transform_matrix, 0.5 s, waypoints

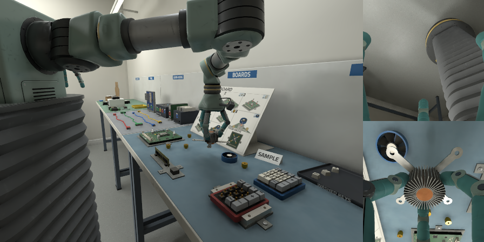R 226 -576 105, -1 0 -100, -4 100 0, 47, tips 0 -30 146, 28 17 146, -27 15 146. L 444 90 282, 0 0 -100, 0 -100 0, 142, tips 0 82 147, 71 -41 147, -71 -41 147. Base. Camera -410 -476 300, 97 2 -22, 1 -100 -1
right matrix: -0.999 -0.043 -0.005 0.226 -0.043 0.999 -0.005 -0.576 0.005 -0.005 -1.000 0.105; gripper: 0.047; thumb: 0.000 -0.030 0.146; index: 0.028 0.017 0.146; middle: -0.027 0.015 0.146
left matrix: 1.000 0.001 -0.002 0.444 0.001 -1.000 0.003 0.090 -0.002 -0.003 -1.000 0.282; gripper: 0.142; thumb: 0.000 0.082 0.147; index: 0.071 -0.041 0.147; middle: -0.071 -0.041 0.147
base: 0.000 0.000 0.000

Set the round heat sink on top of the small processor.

right matrix: -1.000 -0.007 0.009 0.392 -0.007 1.000 -0.004 -0.448 -0.009 -0.004 -1.000 0.105; gripper: 0.032; thumb: 0.000 -0.010 0.137; index: 0.001 0.002 0.133; middle: -0.001 0.000 0.133
left matrix: 1.000 0.001 -0.001 0.444 0.001 -1.000 0.003 0.090 -0.001 -0.003 -1.000 0.283
